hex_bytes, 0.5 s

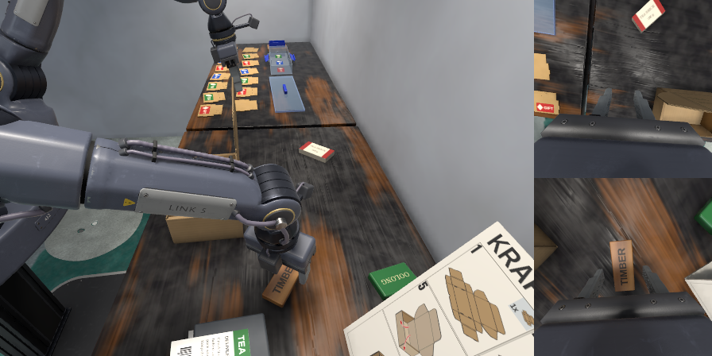R 22 477 331, 10 98 18, 87 0 -49, 70. L -92 303 842, 20 98 3, 11 1 -99, 40. Base. Camera 1307, -1 61 79, 100 2 0

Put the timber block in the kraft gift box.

7D87FC94D8097FE80297C800800800800800800A39800800800
